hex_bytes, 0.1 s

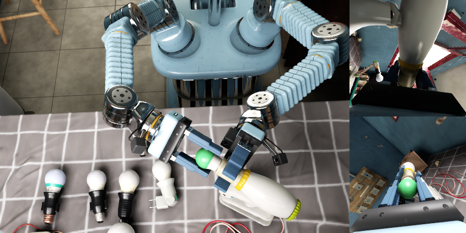R 13 748 254, 85 15 -51, -49 60 -63, 44. L 44 751 216, -45 -34 -83, 30 -93 21, 42. Camera 1731, -7 90 43, 100 8 0

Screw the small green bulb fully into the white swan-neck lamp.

8008008008028067F78AF800800800800800800A7A
